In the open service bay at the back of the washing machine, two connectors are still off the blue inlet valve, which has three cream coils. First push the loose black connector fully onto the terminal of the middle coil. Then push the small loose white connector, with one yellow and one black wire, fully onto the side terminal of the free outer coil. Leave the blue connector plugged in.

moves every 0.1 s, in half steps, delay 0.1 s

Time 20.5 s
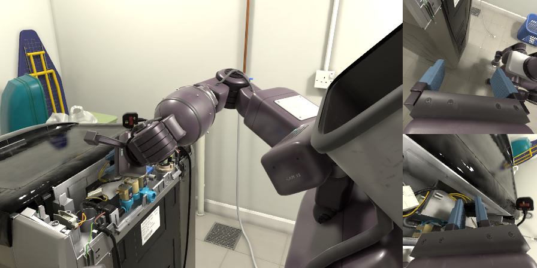C522 R444590422435557550494431572022e520557472 L476601313510563577598506483094e513575201

R500508500473518490500
R500508500470520489500
R500508500471520491500
R500506500471520491500
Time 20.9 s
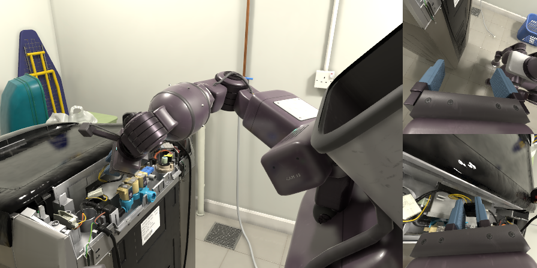C522 R444592422444569546500445583022e519558472 L476601313510563577598506483094e513575201

R499506498471520491500
R499508498470520489500
R500508497470520489500
R500506497471520491500e501508504
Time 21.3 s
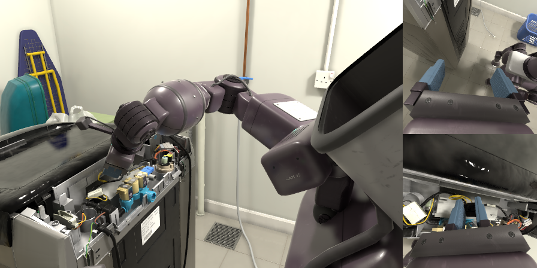C522 R444593422456582537509463593022e518560472 L476601313510563577598506483094e513575201

R499506498471518491500
R499506498471518491500
R499506498470520489500
R500504497470520489500
